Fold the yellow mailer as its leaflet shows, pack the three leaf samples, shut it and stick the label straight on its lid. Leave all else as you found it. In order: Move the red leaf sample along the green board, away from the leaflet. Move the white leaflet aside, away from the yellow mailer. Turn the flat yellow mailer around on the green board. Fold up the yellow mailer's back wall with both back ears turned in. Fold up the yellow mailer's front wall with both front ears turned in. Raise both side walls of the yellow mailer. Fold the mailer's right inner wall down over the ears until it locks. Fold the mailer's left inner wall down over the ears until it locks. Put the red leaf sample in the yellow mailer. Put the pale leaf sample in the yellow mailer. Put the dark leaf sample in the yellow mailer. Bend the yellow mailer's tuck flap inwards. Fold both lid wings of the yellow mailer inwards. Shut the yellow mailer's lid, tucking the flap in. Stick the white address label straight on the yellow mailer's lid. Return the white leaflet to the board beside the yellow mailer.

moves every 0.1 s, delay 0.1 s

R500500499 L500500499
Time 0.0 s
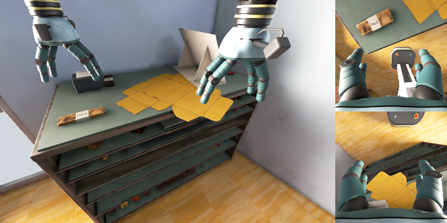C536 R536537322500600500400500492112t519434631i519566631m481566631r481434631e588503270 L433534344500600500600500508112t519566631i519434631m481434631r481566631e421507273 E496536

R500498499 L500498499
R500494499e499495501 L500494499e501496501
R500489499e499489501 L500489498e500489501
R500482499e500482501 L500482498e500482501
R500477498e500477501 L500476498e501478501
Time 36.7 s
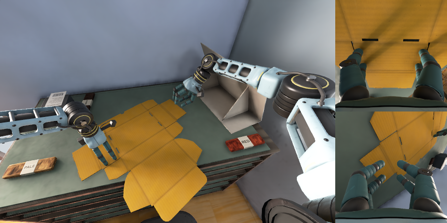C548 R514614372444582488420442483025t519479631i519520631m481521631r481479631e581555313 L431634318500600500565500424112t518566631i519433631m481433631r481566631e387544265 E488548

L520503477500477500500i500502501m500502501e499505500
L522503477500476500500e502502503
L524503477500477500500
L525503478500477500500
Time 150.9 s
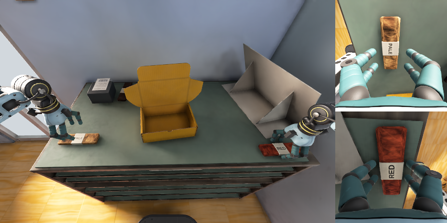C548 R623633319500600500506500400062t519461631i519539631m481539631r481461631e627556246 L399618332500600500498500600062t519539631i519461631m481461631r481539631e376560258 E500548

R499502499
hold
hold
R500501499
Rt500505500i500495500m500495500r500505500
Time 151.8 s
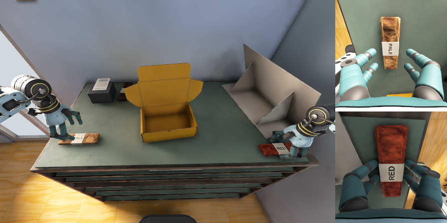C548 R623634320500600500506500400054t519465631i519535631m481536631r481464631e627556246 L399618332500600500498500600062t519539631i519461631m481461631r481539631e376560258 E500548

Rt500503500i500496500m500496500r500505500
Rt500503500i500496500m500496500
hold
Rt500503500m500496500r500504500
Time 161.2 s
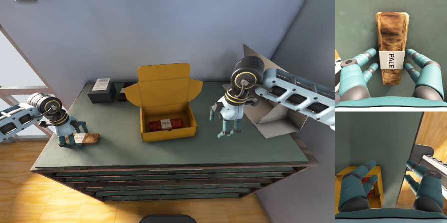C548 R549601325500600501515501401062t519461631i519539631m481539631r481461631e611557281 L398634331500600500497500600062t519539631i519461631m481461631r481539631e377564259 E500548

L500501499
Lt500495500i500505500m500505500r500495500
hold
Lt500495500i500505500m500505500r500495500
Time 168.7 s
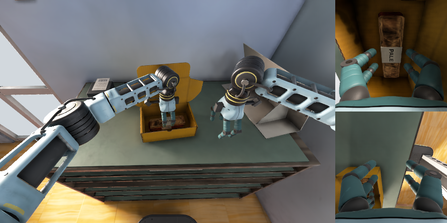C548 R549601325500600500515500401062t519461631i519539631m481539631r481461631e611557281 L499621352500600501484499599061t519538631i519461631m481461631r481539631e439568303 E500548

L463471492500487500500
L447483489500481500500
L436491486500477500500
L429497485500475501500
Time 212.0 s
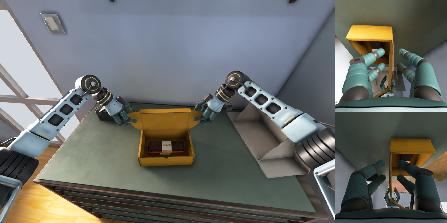C542 R535610364447585502503504400026t519479631i519521631m481521631r481479631e594570292 L459610360553585508489498599026t519521631i519479631m481479631r481521631e403581285 E500542

hold
L500500499
hold
Rt500504500i500495500m500495500r500504500 Lt500495500i500506500m500506500r500496500
hold
Rt500504500i500495500r500504500 Lt500494500i500506500m500506500r500496500
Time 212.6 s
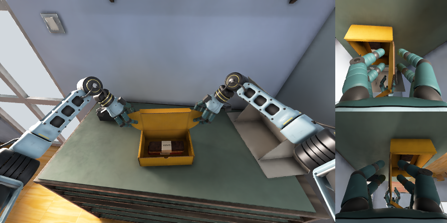C542 R535611364447585502503504400024t519480631i519520631m481520631r481479631e594570292 L459611360553585508489498599024t519520631i519480631m481480631r481521631e403581285 E500542

Rt500504500i500495500m500495500r500504500 Lt500494500i500506500m500506500r500496500
Rt500504500i500495500m500495500r500504500 Lt500494500i500506500m500506500r500496500
Rt500504500i500495500m500495500r500504500 Lt500494500i500506500m500506500r500496500
Rt500504500i500495500m500495500r500504500 Lt500494500i500506500m500506500r500496501
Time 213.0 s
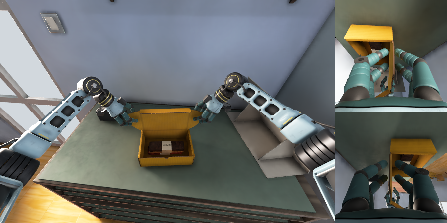C542 R535611364447585502503504400012t519486631i519514631m481514631r481484631e594570292 L459611360553585508489498599009t519512631i519487631m481487631r481516631e403581285 E500542

Rt500504500i500495500m500495500r500504500 Lt500494500i500506500m500506500r500496501
Rt500504500i500495500m500495500r500504500 Lt500500499i500505500m500501500r500495500
Rt500504500i500495500m500495500r500504500 Li500501499m500500499r500494499
Rt500502500i500496500m500495500r500504500 Lt500500499r500494499
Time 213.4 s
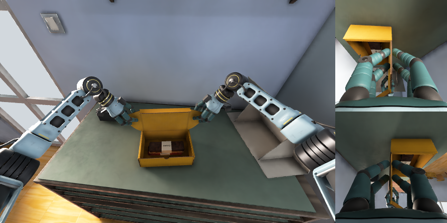C542 R535611364447585502503504400002t519490631i519508631m481509631r481489631e594570292 L459611360553585508489498599000t519508632i519492632m481491632r481511632e403581285 E500542

Rt500499500i500499500m500500499r500504500 Lt500498500i500503499m500503499r500499500
Rt500502499i500495498m500496498r500502499 Lt500495498i500509497m500509497r500496498
Rt500505498i500492496m500493496r500505497 Lt500495498i500510497r500495498
Rm500493497 Lt500495498i500508497r500495497
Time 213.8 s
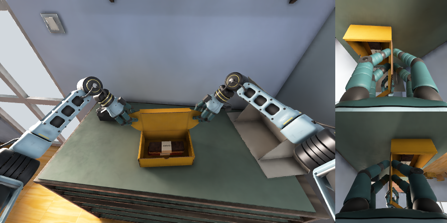C542 R535611364447585502503504400000t519491631i519507632m481507631r481491631e594570292 L459611360553585508489498599000t519509631i519494631m481492631r481508631e403581285 E500542

Ri500493497
Ri500494497r500505498
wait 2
R499499494499510501500 L501499495498490499500
R498500490497520501500 L502499491497480498500
R498500487496527502500 L504499488496473497500
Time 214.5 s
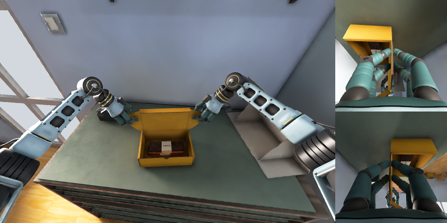C542 R535611364447585503500504400000t519491631i519506631m481506631r481491630e594570291 L459611360553585509487498599000t519509631i519494631m481493631r481508631e402581285 E500542

R497500485495529503500 L505500486496471497500
R496500485495530504500 L506500487496471496500e489510483
R495500486495530504500 L507500488496471496500
R494501486495530504500 L509500488497471495500i500505498r500495498
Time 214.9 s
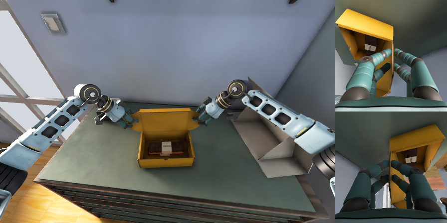C542 R534611360448584516468499405000t519491631i519506631m481507631r481491630e602571286 L460611356550584522456503590000t519510631i519495631m481493631r481508630e397584279 E500542

R493501487496530505500 L510501488497471495500
R492501487496530506500 L512501489498471494500
R491501487497530507500 L512501489498471493500
R490501487498530507500 L513501490499471492500
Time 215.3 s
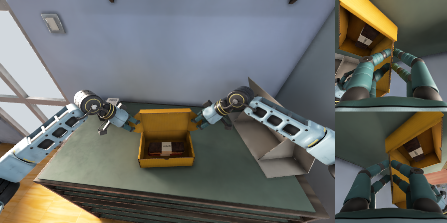C542 R532611356452583530438492422000t519491631i519506631m481507631r481491630e607572281 L463611353544582535429509570000t519509631i519495631m481493631r481508631e394586274 E500542

R490501488499530507500 L513501490500471492500
R489501489500530508500 L513501491501471492500
R489501490500530508500 L514501492501471492500
R489502491501530509500e496507501 L514501492501471491500
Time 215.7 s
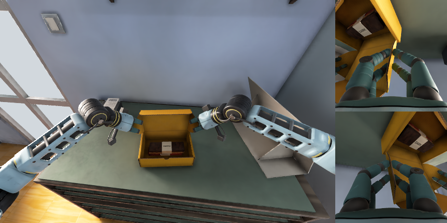C542 R529611353459580544416485448000t519491631i519506631m481507631r481491630e609573278 L466612350537579549411516542000t519509631i519494631m481493631r481508631e394589272 E500542

R490503491502528509500 L512503492503473491500
R492505488508521510500 L509506489510483490500
R495508485514511511500 L506510485518495491500
R499512481521502510500e515521466 L503513482523504492500
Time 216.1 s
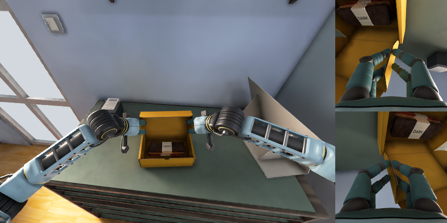C542 R526613350467575558406477477000t519491631i519506631m481507631r481492630e609576277 L470613348528574561404524515000t519509631i519494632m481492631r481508630e397595269 E500542

R497513478524495509500e515528458 L505514479525509493500e490521443
R485507479522490507500e498552454 L510510482521510495500e517543438
R489505485516492504500e477575442 L506508487516507498500t500495498i500508496e546558434
R502507491511497502500m500496499e462582433 L497510492511503500500e556553438
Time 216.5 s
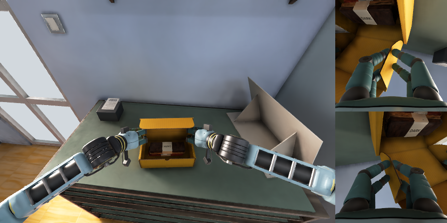C542 R525616344459555573409474469000t519492631i519508632m481506631r481489631e613585265 L472616343538553576408527528000t519508631i519492632m481494631r481511631e394602253 E500542

R511510495508500500500i500491496m500497499e455570433 L494513494508501502500e546536451
R513511495508501499500e455553440 L495513495507501502500e531520465
R510510496508500498500m500494497r500508498e463534452 L497511496507502502500e518509475
R508510496508500499500e473521463 L499510496507502501500r500493498e511505479
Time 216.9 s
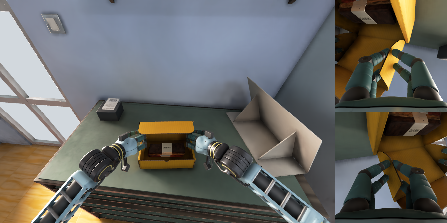C542 R525617342456545578410476463000t519491631i519508632m481506631r481488631e600609245 L471617341541544580409523534000t518508631i519492632m481494631r481511631e409615236 E500542

R505511493511498499500i500493497m500493497r500504499e475515460 L499512494510503502500e508502475
R505516487517497498500e474511450 L500517489516506503500i500508497m500508497r500496499e505499468
R506517484519498497500e479506451 L500518488518506504500e502496468
R505513487515499497500i500494497m500491496e487502466 L499513490514504503500e501497478
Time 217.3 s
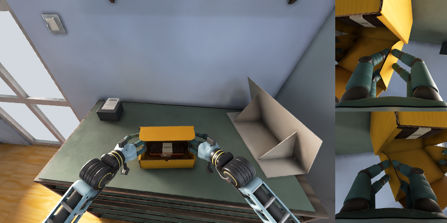C542 R527620340454535582411482458000t519491631i519507631m481507631r481490631e592615231 L471620339543535583410517540000t518508631i519492632m481493631r481510631e412616227 E500542

Le500498489
L500504498
L500503500
hold
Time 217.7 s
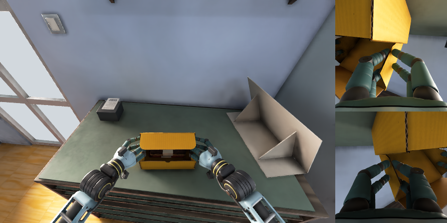C542 R528623337454525585411491455000t519491631i519507631m481507631r481490631e588615223 L471623337545525585411510544000t518508631i519493632m481492632r481509631e412615222 E500542

Rt500504499i500496498m500493497r500502499
Rt500501500i500498500m500497499r500501500
Rt500499500i500501500m500501500r500499500 Li500507497m500509496
Rt500497500i500503500m500503500r500497500
Rt500495500i500505500m500505500r500495500
Rt500488500i500512499m500513499r500491500
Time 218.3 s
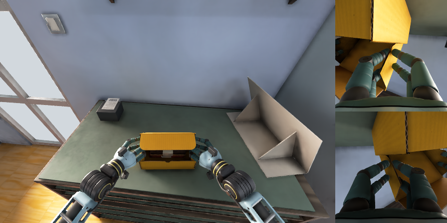C542 R528623337454526585411490455005t519489631i519510632m481510631r481488631e588615222 L471623337545525586411510544000t518508631i519493632m481492631r481509631e412615222 E500542

Rt500492500m500510500
Ri500507500
Ri500503500
Rm500501500
hold
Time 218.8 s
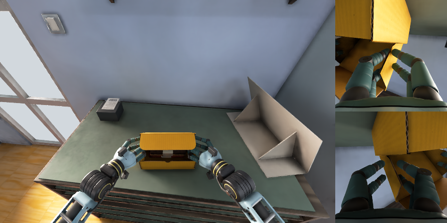C542 R528623337454526585411490455024t519480631i519520631m481520631r481480631e588615222 L471623337545525586411510544000t518508631i519493632m481492631r481509631e412615222 E500542

hold
R501495486499497501500t500490500i500510500m500510500r500490500e508493490
R503490472499493502500e518485481
R507486465499491502500e530476478
R513483469499490501500e536471484
R525479487497492493500e539471501
